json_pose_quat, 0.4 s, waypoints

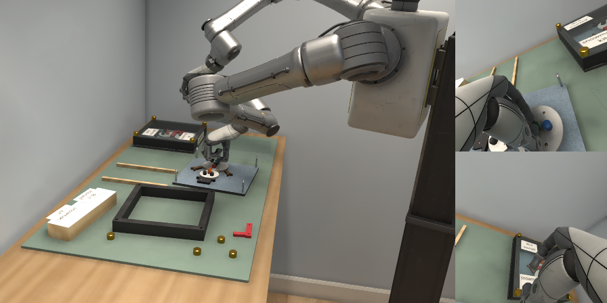R 699 -106 212, 0 0 -100, 100 -7 0, 14, tips 16 29 122, 18 72 124, 7 47 80, -10 44 71. L 577 -61 40, 7 -10 -99, -82 -57 -1, 0, tips 18 -40 122, 19 -63 123, 7 -47 80, -11 -44 71. Base. Camera -131 1250 635, 42 -84 -35, -88 -47 6
{"right": {"position": [0.699, -0.106, 0.212], "rotation": [0.001, -0.733, -0.680, -0.001], "gripper": 0.014, "thumb": [0.016, 0.029, 0.122], "index": [0.018, 0.072, 0.124], "middle": [0.007, 0.047, 0.080], "ring": [-0.010, 0.044, 0.071]}, "left": {"position": [0.577, -0.061, 0.040], "rotation": [0.027, 0.883, -0.465, 0.056], "gripper": 0.000, "thumb": [0.018, -0.040, 0.122], "index": [0.019, -0.063, 0.123], "middle": [0.007, -0.047, 0.080], "ring": [-0.011, -0.044, 0.071]}, "base": [0.000, 0.000, 0.000]}

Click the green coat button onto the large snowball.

{"right": {"position": [0.698, -0.106, 0.212], "rotation": [0.001, -0.733, -0.680, 0.000], "thumb": [0.017, 0.029, 0.122], "index": [0.017, 0.072, 0.124], "ring": [-0.010, 0.043, 0.071]}, "left": {"position": [0.577, -0.061, 0.026], "thumb": [0.019, -0.045, 0.122]}}
